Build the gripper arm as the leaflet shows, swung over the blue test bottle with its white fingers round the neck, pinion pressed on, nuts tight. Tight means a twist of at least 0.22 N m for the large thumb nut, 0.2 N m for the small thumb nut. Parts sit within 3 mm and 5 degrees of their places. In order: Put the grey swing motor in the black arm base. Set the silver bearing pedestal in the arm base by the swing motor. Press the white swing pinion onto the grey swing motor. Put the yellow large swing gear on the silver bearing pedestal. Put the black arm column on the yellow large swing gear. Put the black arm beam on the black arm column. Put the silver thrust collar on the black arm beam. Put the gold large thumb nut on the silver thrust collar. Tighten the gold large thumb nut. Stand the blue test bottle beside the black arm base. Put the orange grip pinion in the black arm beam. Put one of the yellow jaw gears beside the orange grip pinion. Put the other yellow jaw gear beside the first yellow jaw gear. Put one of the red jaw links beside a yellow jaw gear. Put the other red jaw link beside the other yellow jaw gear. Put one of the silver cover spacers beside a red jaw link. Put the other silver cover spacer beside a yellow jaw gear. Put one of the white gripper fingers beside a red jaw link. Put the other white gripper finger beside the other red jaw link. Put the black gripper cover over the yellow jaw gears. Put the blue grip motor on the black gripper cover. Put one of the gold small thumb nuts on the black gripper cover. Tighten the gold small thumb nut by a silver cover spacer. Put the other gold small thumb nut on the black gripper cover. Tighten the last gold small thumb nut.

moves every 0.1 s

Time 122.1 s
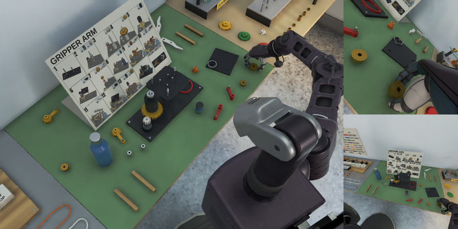C558 R585751466500600500414500550031t513517605i520561606m505561605r491534556l482533550e615683395

Rt500504500i500494500m500495500
Rt500499500i500500499m500495500
Rt500505499i500497499m500498499
Rt501513498i499495499m500496498r500500498l501500498
Rt501518496i499492499m500495497
Rr500500497
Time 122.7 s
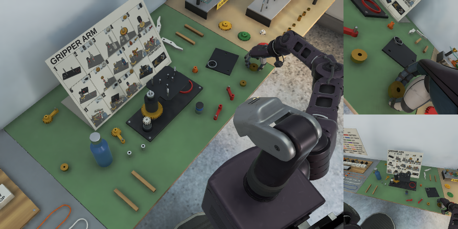C558 R585751466500600500414500550028t512518605i520559605m506559605r491534554l482533549e615683395

Rt502517496i499491498m499492498l501500498
Ri499490498r500500498
Rr500500498l500500498
Rt502517496m500492497r500500498l500500498
Rm500492497r500500498
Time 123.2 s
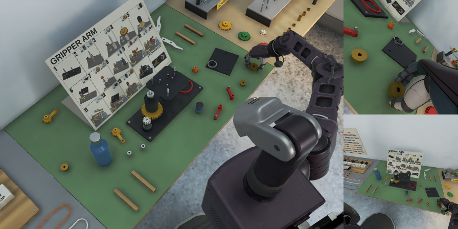C558 R585751466500600500414500550027t513518604i520559606m505558605r492534551l482533546e615683395

R499497499t502518495i498490497r500500498l500501498
R499485499t502519495r500500498
R500472499r500501498
R500460498
R499451498
